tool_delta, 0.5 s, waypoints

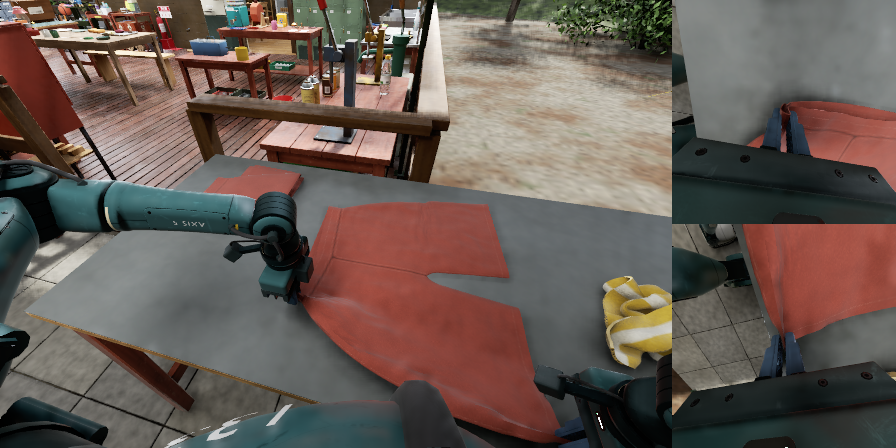R 318 471 78, 2 100 4, 25 -5 97, 7. L -85 471 311, 2 100 3, 25 -4 97, 8. Base. Head 15 42. Camera 1308, 0 67 74, 100 0 0

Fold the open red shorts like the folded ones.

R500500500500500500500 L500500500500500500497 B470500500
